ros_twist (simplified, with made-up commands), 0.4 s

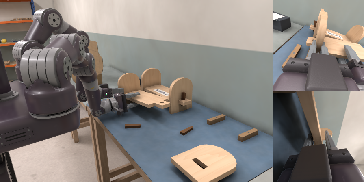R 516 120 72, 99 -15 3, -2 10 100, 42. L 484 251 92, 99 -1 -11, 1 -99 14, 18. Base. Camera -19 -760 476, 49 81 -33, 85 -53 -5

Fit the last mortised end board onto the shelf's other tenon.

right_twist: {linear: {x: -0.011, y: -0.014, z: -0.001}, angular: {x: 0.00, y: 0.00, z: 0.00}}
right_gripper: {position: 0.042}
left_twist: {linear: {x: 0.000, y: 0.000, z: 0.000}, angular: {x: 0.00, y: 0.00, z: 0.00}}
left_gripper: {position: 0.000}
cmd_vel: {linear: {x: 0.000, y: 0.000}, angular: {z: 0.000}}
